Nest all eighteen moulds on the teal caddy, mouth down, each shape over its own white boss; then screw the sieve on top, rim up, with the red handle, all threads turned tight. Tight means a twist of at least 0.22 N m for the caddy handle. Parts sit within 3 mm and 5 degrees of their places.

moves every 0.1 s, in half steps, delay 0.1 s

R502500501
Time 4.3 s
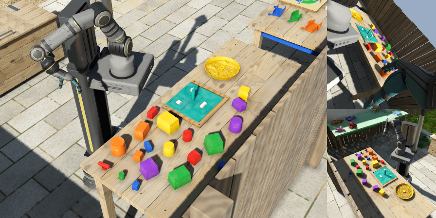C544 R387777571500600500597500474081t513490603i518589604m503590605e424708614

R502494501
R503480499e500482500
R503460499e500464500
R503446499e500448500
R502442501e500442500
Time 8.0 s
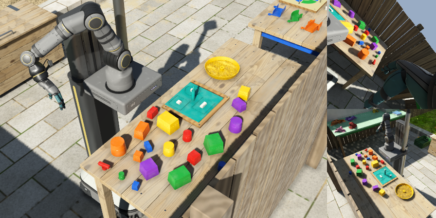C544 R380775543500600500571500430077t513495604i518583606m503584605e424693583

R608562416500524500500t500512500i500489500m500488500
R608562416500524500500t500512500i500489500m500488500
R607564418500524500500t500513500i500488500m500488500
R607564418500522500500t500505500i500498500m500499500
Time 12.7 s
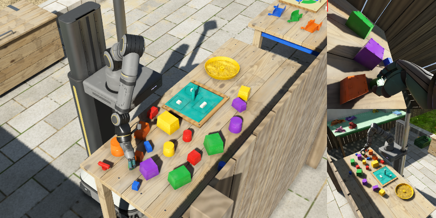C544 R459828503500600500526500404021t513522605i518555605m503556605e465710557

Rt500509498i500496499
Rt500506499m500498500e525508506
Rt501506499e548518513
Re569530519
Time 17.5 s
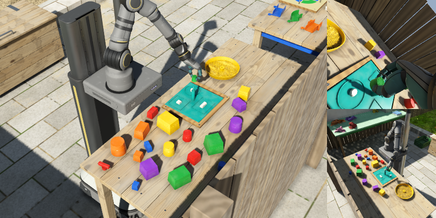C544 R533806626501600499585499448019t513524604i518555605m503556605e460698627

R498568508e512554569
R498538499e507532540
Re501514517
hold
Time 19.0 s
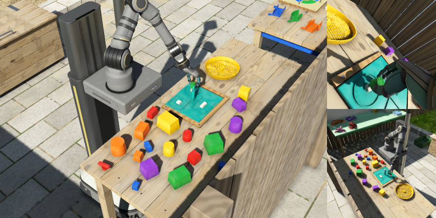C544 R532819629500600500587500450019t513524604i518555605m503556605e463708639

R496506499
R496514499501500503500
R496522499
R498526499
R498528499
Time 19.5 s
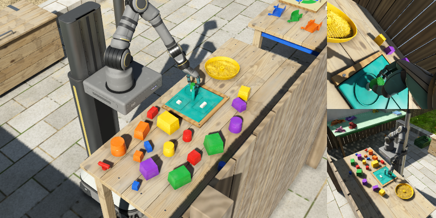C544 R532821629499600500587501450019t513524604i518555605m503556605e464709641

R499526497t501508498i499495499
R499520497t500503500i500498500m500499500
Rt500499500i500501500m500501500
Rt500499500i500501500m500501500
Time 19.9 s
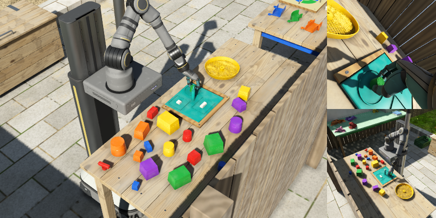C544 R532825629499600500587501450020t513523604i518555605m503556605e464713644

Rt500498500i500502500m500502500
Ri500502500m500502500
Rm500502500
hold
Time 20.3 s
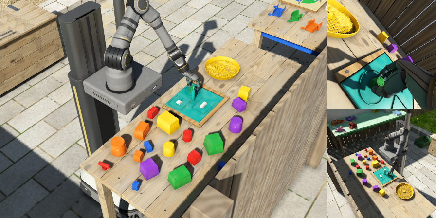C544 R532826629499600500587501450024t513521604i518557605m503558605e464714645

Rt500499500i500501500
Ri500501500
Rt500499500
Ri499501500
Rt500499500
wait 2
R501468498t500497500i500503500m501503500
R501436496
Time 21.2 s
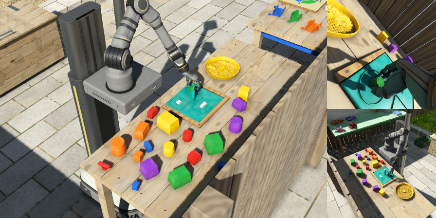C544 R532826629499600500587501450027t513519604i517559605m503559605e464714645

R501398490t500494500i500506500m500506500
R503380478
R510382449
R515400417
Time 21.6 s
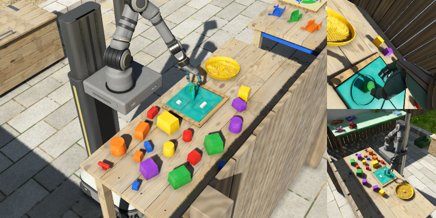C544 R532813628499600501587501450037t513515604i517564605m503564605e463702632

R522436388
R525470370
R527494358e518498474
R528506354
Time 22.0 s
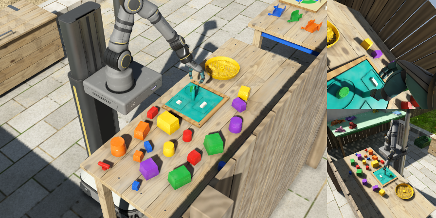C544 R535801614499600501587501450040t513513604i517566605m503565605e460694616

R528510354
R528512354
R529512352
R529512352
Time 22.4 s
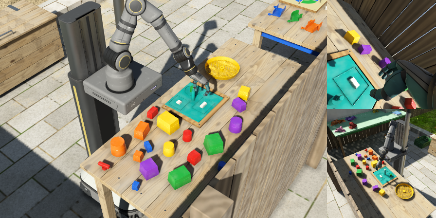C544 R540802591499600501587501450040t513513604i517566605m503565605e466696615

R529512352e574542491
R528512354e578548484
R528512354e578552472
R528512354
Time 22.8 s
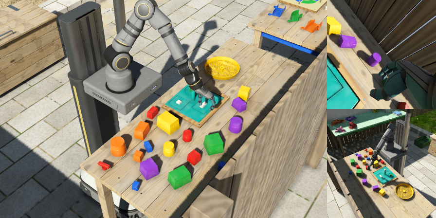C544 R544804568499600501587501450040t513513604i517566605m503565605e477702612

R528512354499500497500
R528514354
R528514354
R528514354
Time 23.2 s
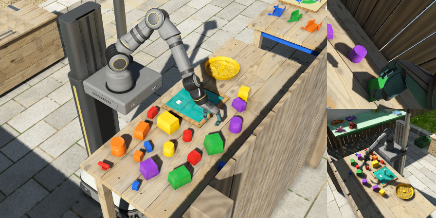C544 R549806545499600500587501450040t513513604i517566605m503565605e489710604

R528514354
R528514354
R528516354e529588404
R527520360e520596401
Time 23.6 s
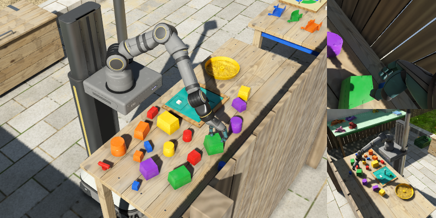C544 R554809522499600500587501450040t513513604i517566605m503565605e497722591

R520538389
R513554424
R507550458
R504534480
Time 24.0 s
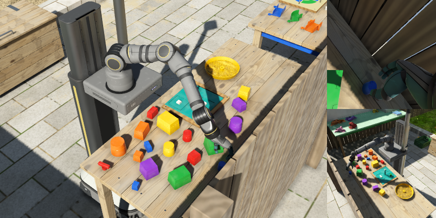C544 R558814503499600500587501450040t513513604i517566605m503565605e500736577

hold
hold
hold
hold
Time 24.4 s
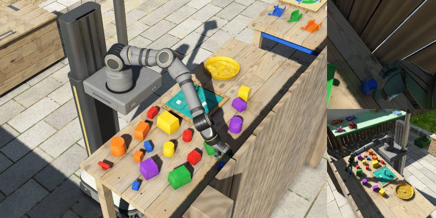C544 R558818500500600500587500450040t513513604i517566605m503565605e499740574

hold
hold
R500498500
R499498502
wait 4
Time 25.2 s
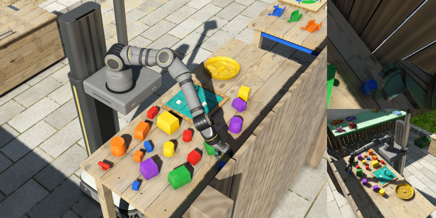C544 R558818501500600500587500450040t513513604i517566605m503565605e500739574

R500506500
R500514500
R500528500
R498536499t500504500i500497500m500497500
R498540499t500509500i500492500m500492500
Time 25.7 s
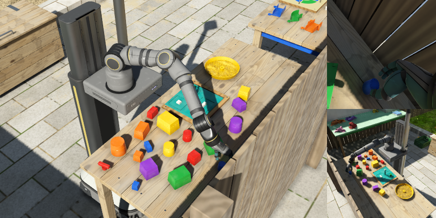C544 R558821501500600500587500450040t513513604i517566605m503565605e500740573

R498538499t500504500i500495500m500496500
R498526499t500506499
Rt501509498i500495499m500498499
Rt501512497i500493498m500496498
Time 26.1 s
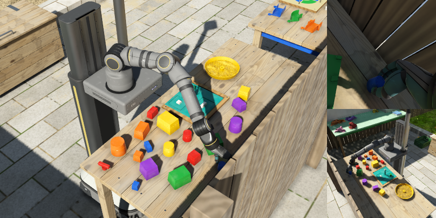C544 R558826501500600500587500450029t513519604i517561605m503561605e500744572

hold
Ri500493498m501496499
hold
hold
R500502500
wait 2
Re497496491
Re484480476
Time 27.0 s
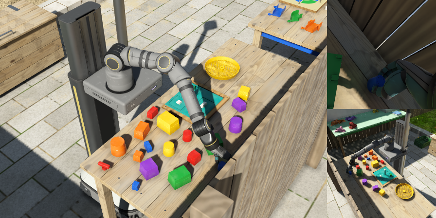C544 R558827501500600500587500450027t513520604i518559605m504560605e500744572

Re474470463
R500502500e464466453
Re461470450
Re460476452
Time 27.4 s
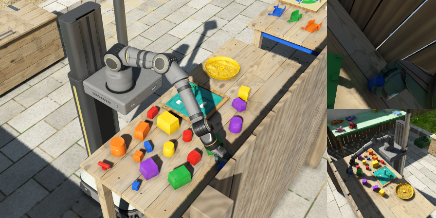C544 R558827501500600500586500450027t513521604i518560605m504561605e496740567

Re462484453
Re463488457
Re464494460
Re468498463
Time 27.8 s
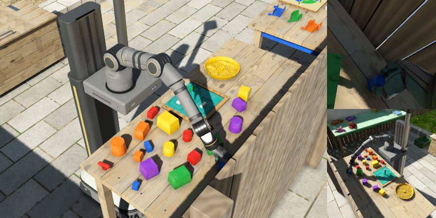C544 R558827501500600500587500450027t513521604i518560605m504561605e491737560

Re469500465
Re470502468
Re475504473
Re473506473
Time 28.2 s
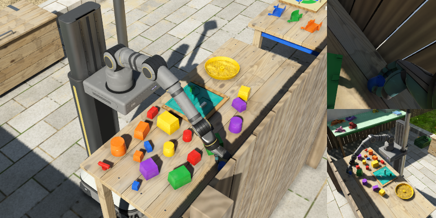C544 R558827501500600500587500450027t513521604i518560605m504560605e486736555

Re476508476
Re473510473
Re473512473
Re472512475
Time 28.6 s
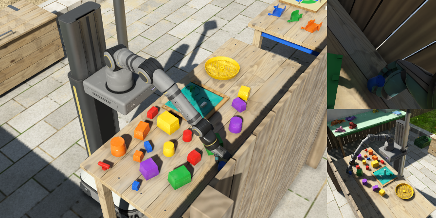C544 R558827501500600500587500450027t513521604i518560605m504560605e482737551

R500496500e472510477
R500468500e474492484
R501436504
R501404523
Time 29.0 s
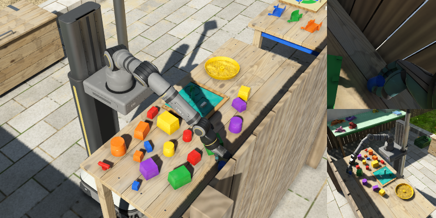C544 R558825501500600500587500450027t513521604i518560605m504561605e477738547

R502394553
R503410591
R505434621
R501456639
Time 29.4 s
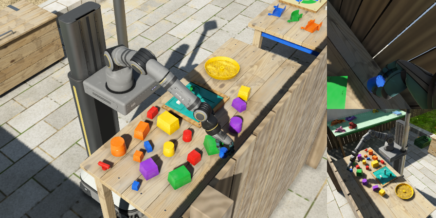C544 R559810510500600500587500450027t513521604i518560605m504561605e475725552

R499468646
R494472649
R491474650
R488476649
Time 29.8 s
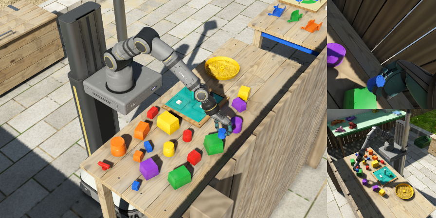C544 R559804533500600500587500450027t513521604i518560605m504561605e478711567

R483476650
R477476648
R475476649
R471476650
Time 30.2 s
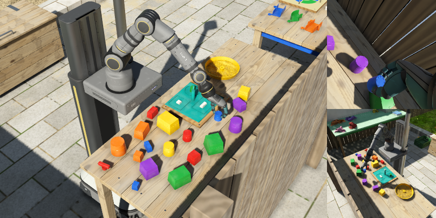C544 R556801557500600500587500450027t513521604i518560605m504561605e478702587

R467478649
R461478647
R457478646
R451478646e436478560
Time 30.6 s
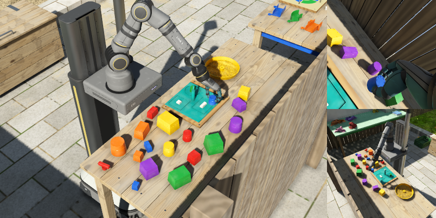C544 R551797580500600500587500450027t513521604i518560605m504561605e473697605

R447480645e433480540
R444480642e436480524
R442482639
R441492639
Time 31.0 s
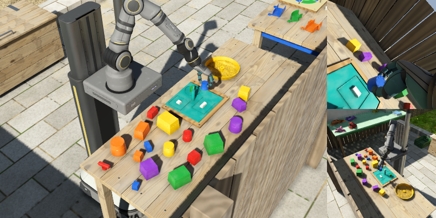C544 R543794603500600500587500450027t513521604i518560605m504561605e462694614

R442510635
R448546616
R460582590e508536588
R472602556e520552605
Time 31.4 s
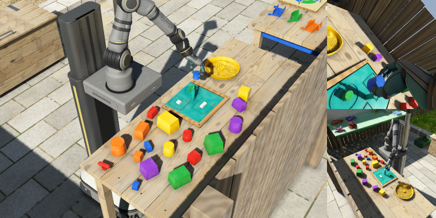C544 R534797624500600500587500450027t513521604i518560605m504561605e457693618

R485600529e521560601
R493572510e516548572
R497544501
hold
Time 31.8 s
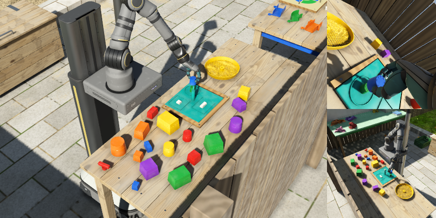C544 R531811630500600500587500450027t513521604i518560605m504561605e460702633

hold
hold
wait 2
Rt502510498i499493499m500495499
R501500496
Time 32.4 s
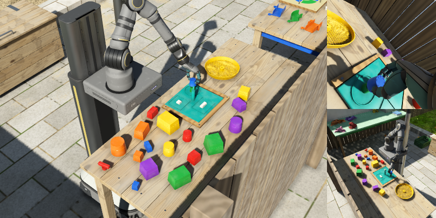C544 R531813630500600500587500450027t513521604i518560605m504561605e460704636

hold
hold
hold
R499498496
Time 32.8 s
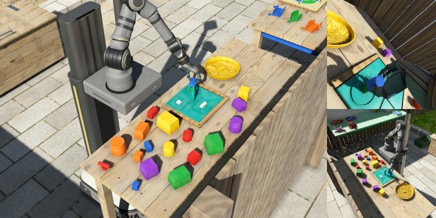C544 R532813629500600500587500450027t514520604i518559605m503560605e460704636

Re504496493
Rt499511498e510494486
R501502498
R501512498501500503500
R501524496
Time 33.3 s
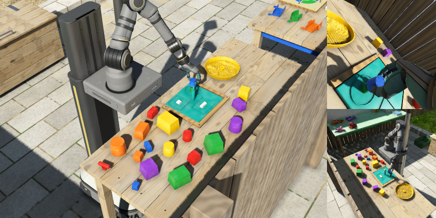C544 R532813629500600500587500450027t514520604i518559605m503560605e461703635

R499542496501500503500
R499552496
R499550497
R501540498502500501500t500507499i500496499m500498499
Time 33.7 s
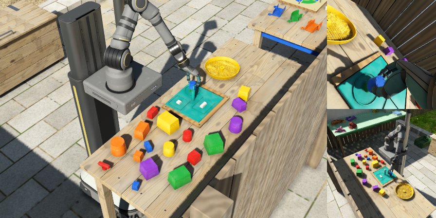C544 R532819629499600500587501450027t513520604i518559605m503560605e463707639

R501524498t500501500i500499500m500499500
R501512498t500499500i500501500m500501500
Rt500499500i500502500m500502500
Rt500498500i500502500m500503500
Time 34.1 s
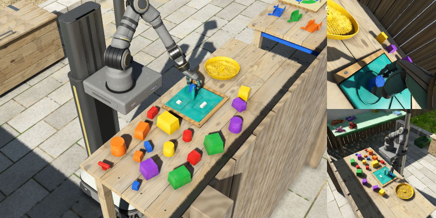C544 R532824629498600501587502450029t513519604i518560605m503560605e464712644

Ri500502500
hold
Rt500498500
hold
Ri500501500
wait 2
R499472497t500497500i500502500m500502500e502468465
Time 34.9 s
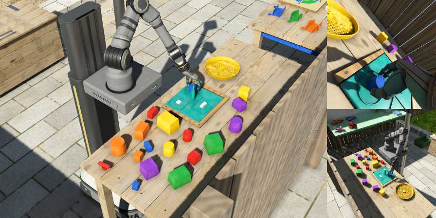C544 R532824629498600501587502450035t513516604i518563605m503563605e464712644

R501440498i500503500m500503500e497442434
R501404498t500494500i500506500m500506500e487418400
R502382494
R506380473
